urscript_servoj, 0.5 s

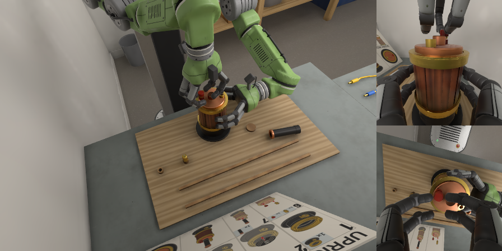R joints -22 -5 76 42 60 -148 -21, 499 -25 179, 0 0 -100, -24 97 0, 20, tips 18 -18 131, 18 18 131, -18 18 130, -18 -18 130. L joints 7 3 39 25 125 -118 16, 490 -1 100, 0 -100 -4, -100 0 0, 79, tips 18 45 146, 18 -50 147, -18 -50 146, -18 45 146. Torso joints 800. Base. Camera 880 -155 620, -58 10 -81, 35 93 -13
servoj([-0.3919, -0.0902, 1.3243, 0.7335, 1.0481, -2.5825, -0.3740]) # right
rq_move(214) # right
set_thumb([0.018, -0.018, 0.131]) # right
set_index([0.018, 0.018, 0.131]) # right
set_middle([-0.018, 0.018, 0.130]) # right
set_ring([-0.018, -0.018, 0.130]) # right
servoj([0.1264, 0.0488, 0.6744, 0.4407, 2.1756, -2.0607, 0.2795]) # left
rq_move(95) # left
set_thumb([0.018, 0.045, 0.146]) # left
set_index([0.018, -0.050, 0.147]) # left
set_middle([-0.018, -0.050, 0.146]) # left
set_ring([-0.018, 0.045, 0.146]) # left
set_torso([0.800])
set_base([0.000, 0.000, 0.0000])

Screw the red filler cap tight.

servoj([-0.4313, -0.1325, 1.3390, 0.7648, 1.0558, -2.5941, -1.5196]) # right
rq_move(213) # right
servoj([0.1268, 0.0561, 0.6650, 0.4363, 2.1738, -2.0597, 0.2722]) # left
rq_move(124) # left
set_thumb([0.018, 0.014, 0.140]) # left
set_index([0.018, -0.003, 0.137]) # left
set_middle([-0.018, -0.001, 0.135]) # left
set_ring([-0.018, -0.002, 0.133]) # left
set_torso([0.802])
set_base([0.000, 0.000, 0.0002])
